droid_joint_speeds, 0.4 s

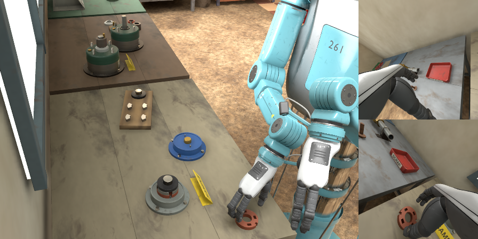R joints 24 -1 -55 84 -14 -76 57, 434 29 50, 0 0 -100, 100 1 0, 67, tips 15 6 124, 21 88 126, 4 88 125. L joints 27 3 -27 113 -21 -114 50, 464 166 221, 0 0 -100, -81 -59 0, 96, tips 15 12 123, 21 -106 124, 4 -106 125. Torso joints 416. Base. Camera 958 412 760, -49 -65 -58, -81 58 3

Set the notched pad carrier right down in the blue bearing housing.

[0.01, 0.01, -0.02, -0.05, 0.01, 0.04, 0.03, 0.30, 0.000, 0.000, 0.000, 0.000, 0.000, 0.000, 0.000, 0.000, 0.000, 0.00, 0.00, 0.00, 0.00, 0.00, 0.00, 0.00, 0.00, 0.000, 0.000, 0.000, 0.000, 0.000, 0.000, 0.000, 0.000, 0.000, 0.001, 0.000, 0.000, 0.000]
